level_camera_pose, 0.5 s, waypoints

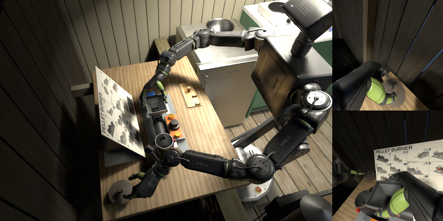R -53 769 683, 20 64 -74, -97 1 -25, 82, tips 14 -1 124, 21 96 126, 4 97 125, -12 92 122, -28 96 106. L -151 860 324, -75 65 16, 20 -2 98, 35, tips 15 -12 124, 15 -81 125, 6 -44 74, -10 -40 66, -21 -39 60. Base. Camera 970, 0 77 64, 100 0 0
R487692421520564426403501475082t500500500i500500500m500500500r500500500l500500500 L462715331425565516520498598035t500500500i500500500m500500500r500500500l500500500 B500500500

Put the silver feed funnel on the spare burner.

R487693421521562425403502475067t502532499i499482501m500490500r499495500l501500500 L462715331425565517521499598036
